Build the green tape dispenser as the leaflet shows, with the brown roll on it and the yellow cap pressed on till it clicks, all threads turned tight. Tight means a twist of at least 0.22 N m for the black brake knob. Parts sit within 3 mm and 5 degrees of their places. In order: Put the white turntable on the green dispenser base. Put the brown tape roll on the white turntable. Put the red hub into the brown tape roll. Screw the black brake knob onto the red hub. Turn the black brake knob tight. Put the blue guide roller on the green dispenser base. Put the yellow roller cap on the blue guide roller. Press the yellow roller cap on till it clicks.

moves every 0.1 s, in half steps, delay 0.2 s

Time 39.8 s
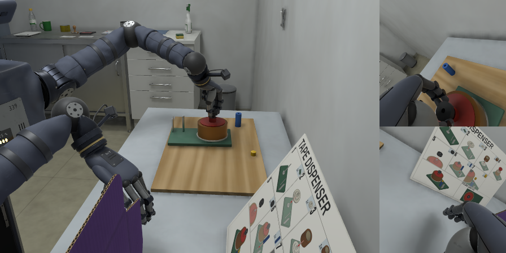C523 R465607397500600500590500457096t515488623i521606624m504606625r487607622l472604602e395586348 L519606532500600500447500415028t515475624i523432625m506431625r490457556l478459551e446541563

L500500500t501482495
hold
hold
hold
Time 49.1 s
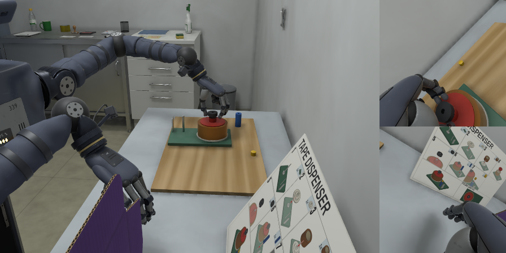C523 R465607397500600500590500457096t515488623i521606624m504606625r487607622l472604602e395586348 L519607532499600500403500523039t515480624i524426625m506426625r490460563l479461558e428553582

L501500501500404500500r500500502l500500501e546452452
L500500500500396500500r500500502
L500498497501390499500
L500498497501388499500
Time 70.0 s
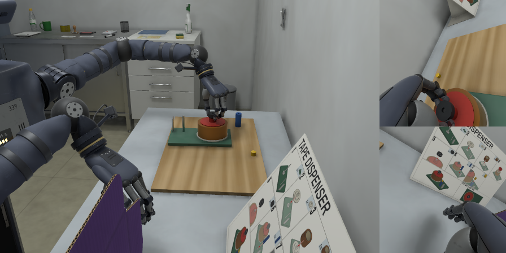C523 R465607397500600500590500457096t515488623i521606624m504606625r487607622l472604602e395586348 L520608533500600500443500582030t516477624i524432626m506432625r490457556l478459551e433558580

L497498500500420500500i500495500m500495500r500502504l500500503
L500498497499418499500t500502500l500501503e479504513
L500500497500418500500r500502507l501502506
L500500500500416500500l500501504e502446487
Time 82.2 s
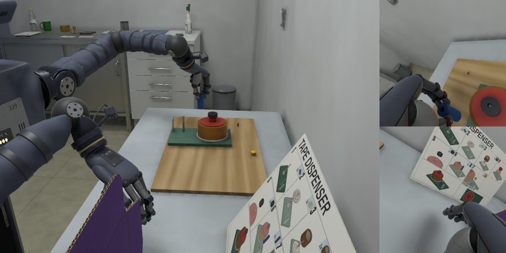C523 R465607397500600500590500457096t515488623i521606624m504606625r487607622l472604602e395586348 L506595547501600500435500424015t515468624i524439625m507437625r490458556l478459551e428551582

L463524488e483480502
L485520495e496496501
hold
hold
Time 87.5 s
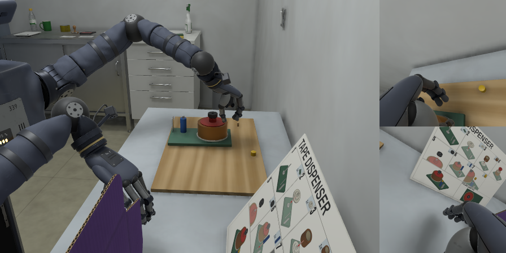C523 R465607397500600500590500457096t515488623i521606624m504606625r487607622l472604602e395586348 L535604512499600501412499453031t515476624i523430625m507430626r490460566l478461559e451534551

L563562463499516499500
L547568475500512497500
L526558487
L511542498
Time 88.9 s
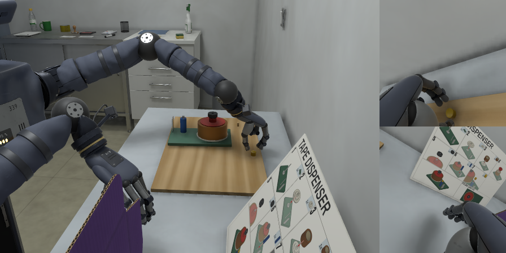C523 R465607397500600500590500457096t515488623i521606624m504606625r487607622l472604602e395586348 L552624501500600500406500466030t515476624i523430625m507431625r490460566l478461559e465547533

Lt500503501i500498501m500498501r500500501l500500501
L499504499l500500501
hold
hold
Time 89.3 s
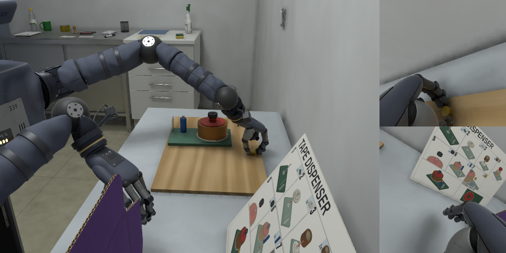C523 R465607397500600500590500457096t515488623i521606624m504606625r487607622l472604602e395586348 L552629501499600500406499466021t515470623i523434625m507434624r490460565l479461559e466549533

Lt500496500i500505500m500505500
Lt500489500i500512500m500512500
Lt500495499i500503499m500502499r500500499l500500499
Lt500490497i500505498m499504498r500500497l500500498
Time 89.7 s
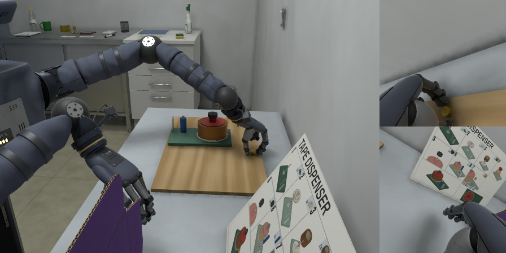C523 R465607397500600500590500457096t515488623i521606624m504606625r487607622l472604602e395586348 L552629501500600500406500466024t515473624i523433626m507433626r490460566l479461560e466549533

Lt501485495i499507497m499506497l501500497
Lr500500497
L500498500t501491498i499507499m500506499r500500497l501499497
L500486500t501491498
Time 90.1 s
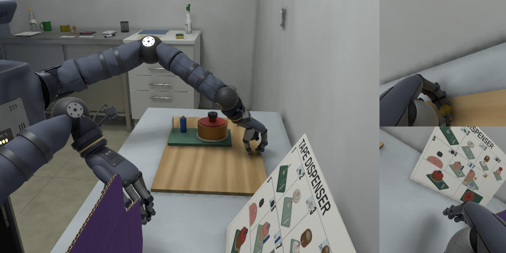C523 R465607397500600500590500457096t515488623i521606624m504606625r487607622l472604602e395586348 L552629501500600500406500466010t515464623i524439625m506439625r490460563l479461557e466549533

L499468501r500500497l501499498
L493444504t501490497m500504498r500500497l500500498
L485426510
L470414521t501492497i499504498m500503498r500499497l500500498
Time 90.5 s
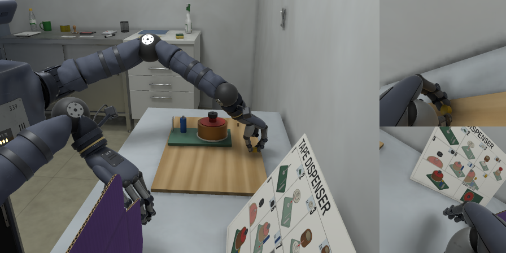C523 R465607397500600500590500457096t515488623i521606624m504606625r487607622l472604602e395586348 L552623501500600500406500466010t515465624i524440625m506440625r490460560l479460554e464546534

L456414531l500499498
L438428541t501491497i499505498
L426444549t502490497m500504498r500499499
L419460556t502488496i499506498m500505498l500499499
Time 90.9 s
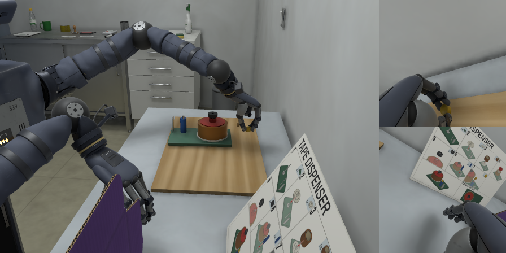C523 R465607397500600500590500457096t515488623i521606624m504606625r487607622l472604602e395586348 L545607506500600500406500466010t515465623i524439625m506439624r490459557l479460552e459539542

L414472560i499507498r499499499
L413482561r499499499
L413484561
L411484560e435574589
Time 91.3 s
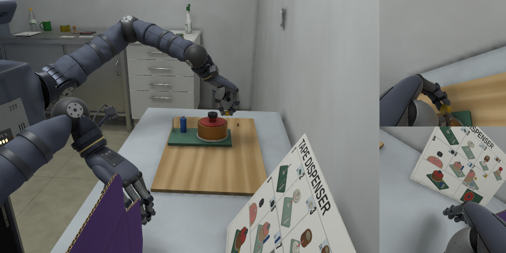C523 R465607397500600500590500457096t515488623i521606624m504606625r487607622l472604602e395586348 L527599519500600500406500466010t515464623i524439625m506440624r490458556l478458551e445536561

L413486558
L423494552
L435502541
L441510536e497680503
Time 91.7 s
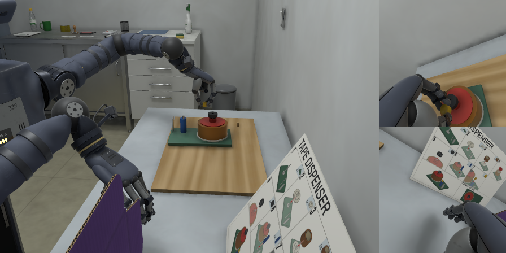C523 R465607397500600500590500457096t515488623i521606624m504606625r487607622l472604602e395586348 L509595531501600499406501466010t515464623i524440625m506440624r490458556l478458551e431553580

L442532537e485662486
L441550542e460626490
L458552531e455570500
L481546517e464526508
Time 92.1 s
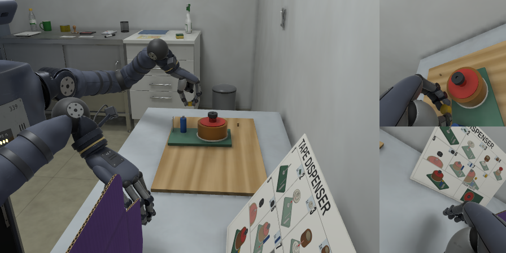C523 R465607397500600500590500457096t515488623i521606624m504606625r487607622l472604602e395586348 L495601540501600499406500466010t515464623i524440625m506440624r490458556l478458551e425597582

L496526504e483504507
L500510500
hold
hold
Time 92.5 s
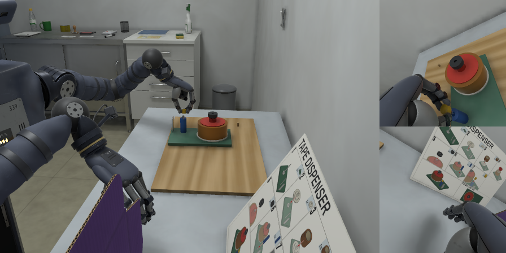C523 R465607397500600500590500457096t515488623i521606624m504606625r487607622l472604602e395586348 L492607542500600500406500466010t515464623i524440625m506440624r490458556l478458551e420600583

hold
L496502498
L493506495
L495510497
L497510500
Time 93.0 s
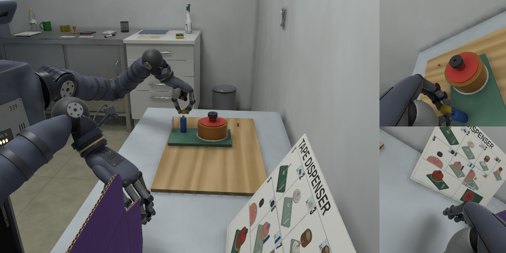C523 R465607397500600500590500457096t515488623i521606624m504606625r487607622l472604602e395586348 L492607542500600500406500466010t515464623i524440625m506440624r490458556l478458551e420600583

L499510499
L499512499
L500512500
L500512500
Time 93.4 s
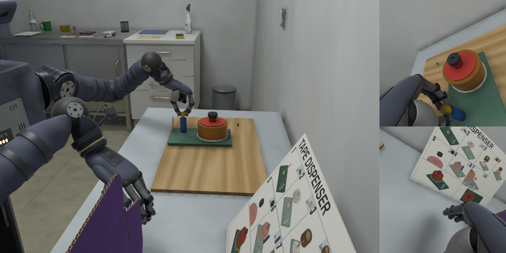C523 R465607397500600500590500457096t515488623i521606624m504606625r487607622l472604602e395586348 L491609542500600500406500466009t515464623i524440625m506440624r490458556l478458551e419602583

L500500500
hold
hold
hold
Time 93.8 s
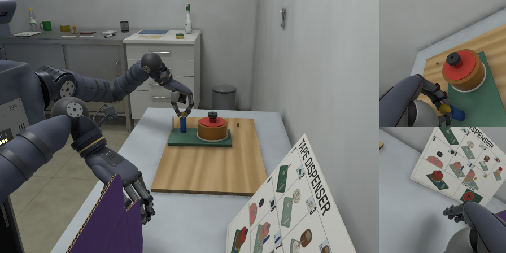C523 R465607397500600500590500457096t515488623i521606624m504606625r487607622l472604602e395586348 L491610542500600500406500466008t516464623i524440625m506440624r490458556l478458551e419602583

hold
hold
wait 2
L500502500
L500504500
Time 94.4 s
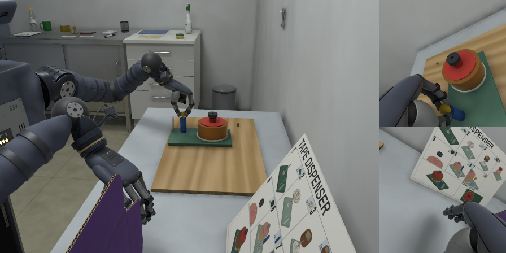C523 R465607397500600500590500457096t515488623i521606624m504606625r487607622l472604602e395586348 L491610541500600500406500466008t516464623i524440625m506440624r490458556l478458551e419602583

L500506500
hold
hold
hold
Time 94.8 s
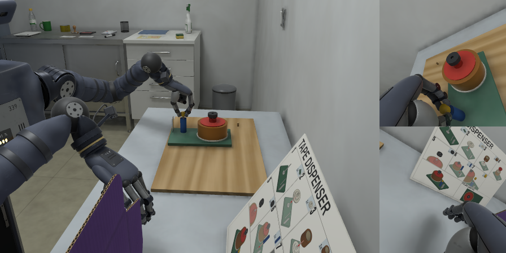C523 R465607397500600500590500457096t515488623i521606624m504606625r487607622l472604602e395586348 L491610541500600500406500466008t516464623i524440625m506440624r490458556l478458551e419603583

L500502500
hold
L499502499
L499498501
L500500503
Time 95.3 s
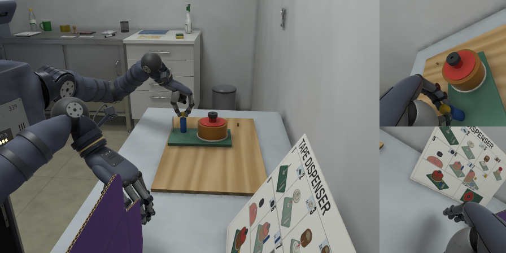C523 R465607397500600500590500457096t515488623i521606624m504606625r487607622l472604602e395586348 L491610541500600500406500466008t516464623i524440625m506440624r490458556l478458551e419602583

Lt501489497i498507498m500504499
L503498500
L504498499
L501502499
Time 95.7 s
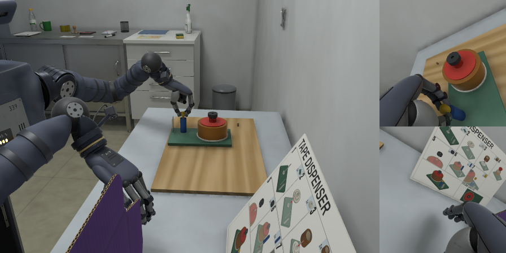C523 R465607397500600500590500457096t515488623i521606624m504606625r487607622l472604602e395586348 L491610542500600500406500466008t516464623i524440625m506440624r490458556l478458551e419603583

L499504499
L499504499
L500504500
L500506500
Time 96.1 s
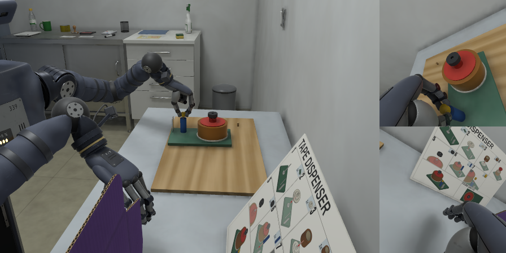C523 R465607397500600500590500457096t515488623i521606624m504606625r487607622l472604602e395586348 L491610542500600500406500466009t515464624i524440625m506440625r490458556l478458551e419602583

hold
L499504501
L499504501
L500504500
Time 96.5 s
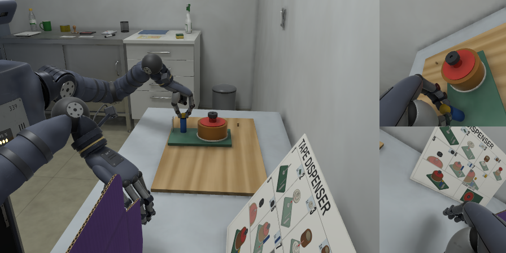C523 R465607397500600500590500457096t515488623i521606624m504606625r487607622l472604602e395586348 L492611542500600500406500466009t515464624i524440625m506440625r490458556l478458551e418603583

L500504500
L500506500
L500506500
L500508500
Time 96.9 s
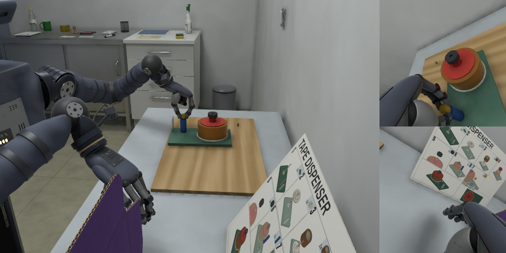C523 R465607397500600500590500457096t515488623i521606624m504606625r487607622l472604602e395586348 L491612542500600500406500466008t515464624i524440625m506440625r490458556l478458551e418604582

hold
L500506500
hold
L500504500500500500500
L500500500
hold
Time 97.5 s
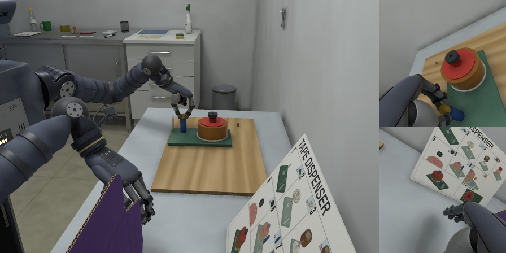C523 R465607397500600500590500457096t515488623i521606624m504606625r487607622l472604602e395586348 L491612542500600500406500466008t515464624i523440625m506440624r490458556l478458551e418604582

hold
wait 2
Lt501490497
Lt500495499i499503499m500502500
Lt500501500i500499500m500499500
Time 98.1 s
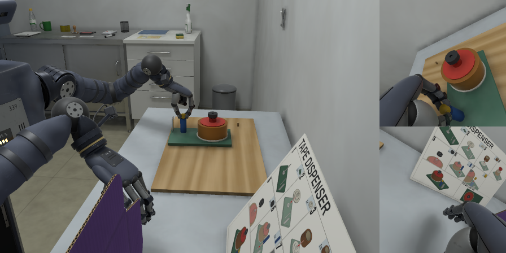C523 R465607397500600500590500457096t515488623i521606624m504606625r487607622l472604602e395586348 L491612542500600500406500466008t515464624i523440625m506440625r490458556l478458551e418604582

Lt500501500i500498500m500498500
Lt500503500i500497500m500497500
Lt500503500i500496500m500496500
Lt500506500i500495500m500494500r500501502l500501502
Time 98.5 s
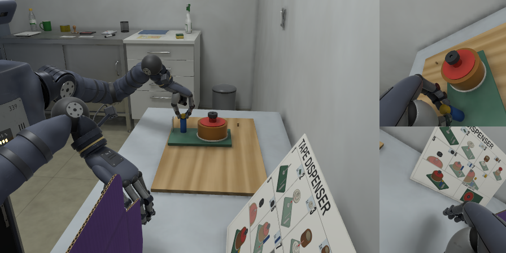C523 R465607397500600500590500457096t515488623i521606624m504606625r487607622l472604602e395586348 L492612542500600500406500466011t515466624i524439625m506439625r490458556l478458551e418604582

Li500497500m500494501r500501504l500501503
Lt500504500i500498500m500495501r501503505l501503504
Lm500499500r500501506l501501505
Lm500501500r500500504
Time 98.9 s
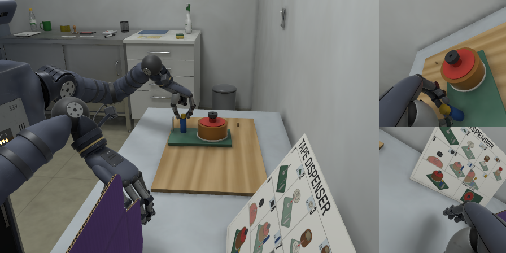C523 R465607397500600500590500457096t515488623i521606624m504606625r487607622l472604602e395586348 L492612542500600500406500466023t515471624i524434625m506433625r490459559l478459553e418604582

L500492500t500501500r500499503l500500503
L500478500r500500502
L505472503r500500502l500500502
L512476505
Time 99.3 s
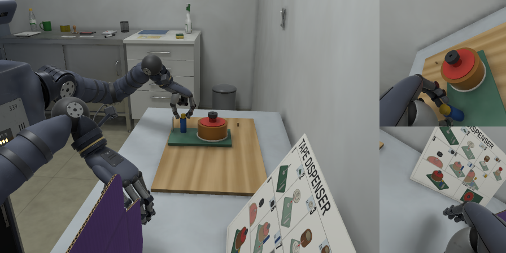C523 R465607397500600500590500457096t515488623i521606624m504606625r487607622l472604602e395586348 L492611542500600500406500466024t515472624i524433625m506433625r490459564l478461558e419603583

L521484511r500500501
L526492514
L521502511
L511506506
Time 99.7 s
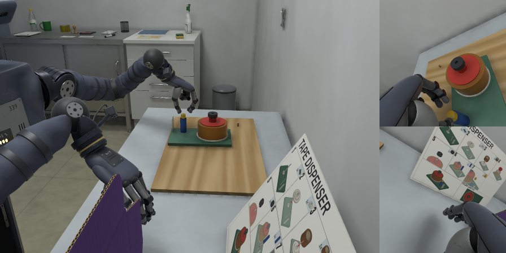C523 R465607397500600500590500457096t515488623i521606624m504606625r487607622l472604602e395586348 L494607543500600500406500466024t515473624i524433625m506433625r490459566l478461559e421600583

L505508503500500500500
L501510501
L500516500
L500522500t501500501
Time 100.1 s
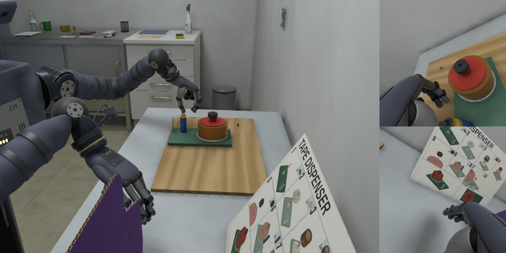C523 R465607397500600500590500457096t515488623i521606624m504606625r487607622l472604602e395586348 L497607545500600500406500466025t515473624i524433625m506433625r490460566l478461559e421599583

L500526500t501501501
L501532501
L503534500
Lt502503501
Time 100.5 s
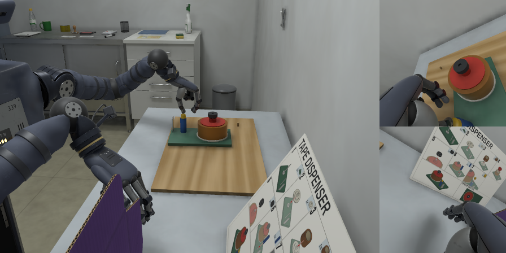C523 R464606397500600500590500457096t515488623i521606624m504606625r487607622l472604602e395586348 L497608545501600500406500466023t514472624i524433625m506433625r490460566l478461559e421600583

Lt502504502
L503534503
Lt503504502
L503526503t503505502
L505514503
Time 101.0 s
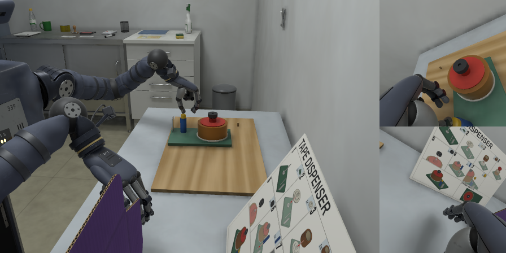C523 R464607396500600500590500457096t515488623i521606624m504606625r487607622l472604602e395586348 L497608544500600499406500466022t514471624i524433625m506433625r490460566l478461559e421600583

L504504502t503506502
L500496500t502505502
L490492495t502504501
L478492487t501502500
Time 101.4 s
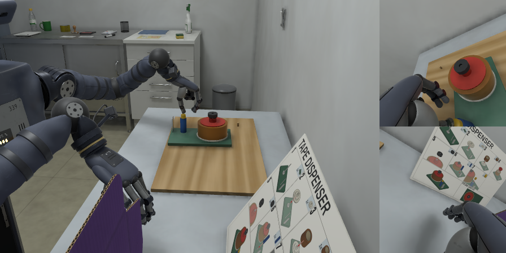C523 R465607397500600500590500457096t515488623i521606624m504606625r487607622l472604602e395586348 L497607545499600500406499466027t516475625i524433625m506433625r490460566l478461559e422599583

L475502484t499497499
L478512487
L488520492t498497499
L495526497
